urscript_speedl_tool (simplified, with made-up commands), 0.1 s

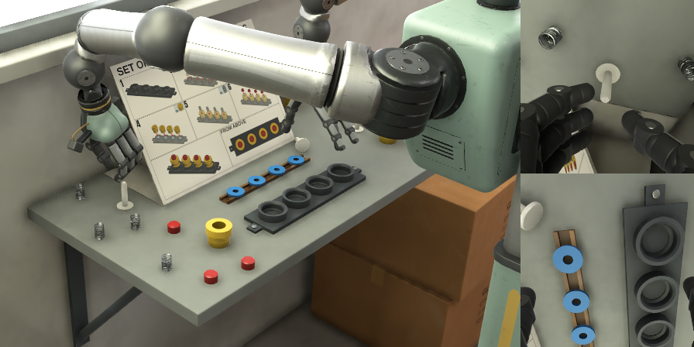R 137 848 1684, 5 100 -6, 73 -8 -67, 126, tips 0 -73 146, 23 99 132, 0 74 147, -23 99 132. L -259 839 1507, 17 96 20, -84 4 54, 24, tips 0 22 145, 23 -20 147, 0 -20 147, -23 -20 147. Base. Camera 942, 1 49 87, 100 -3 0

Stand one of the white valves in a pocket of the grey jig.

right: speedl(in_tool([0.025, -0.029, 0.011, 0.01, -0.02, -0.26]), a=5)
right: rq_move(2)
right: set_thumb([0.000, 0.039, 0.001])
right: set_index([0.000, 0.000, 0.000])
right: set_middle([0.000, -0.032, -0.001])
right: set_ring([0.000, 0.000, 0.000])
left: speedl(in_tool([0.000, 0.000, 0.000, 0.00, 0.00, 0.00]), a=5)
left: rq_move(206)
left: set_thumb([0.000, 0.000, 0.000])
left: set_index([0.000, 0.000, 0.000])
left: set_middle([0.000, 0.000, 0.000])
left: set_ring([0.000, 0.000, 0.000])
set_base([0.000, 0.000, 0.00])
